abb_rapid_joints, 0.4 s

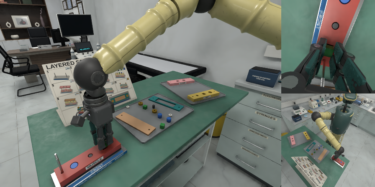R joints 117 7 57 94 -62 -63 -4, 712 144 77, 1 0 -100, 97 -25 1, 18. Torso joints 626. Camera 404 385 431, 48 -75 -44, -85 -53 -2
MoveAbsJ [117.1,7.2,57.4,93.7,-62.0,-62.8,-3.7], vmax, fine, tool0;
g_MoveTo 18.3;
Set_torso [626.5];

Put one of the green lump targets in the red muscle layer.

MoveAbsJ [116.8,7.0,56.9,93.8,-62.3,-62.1,-3.5], vmax, fine, tool0;
g_MoveTo 0.0;
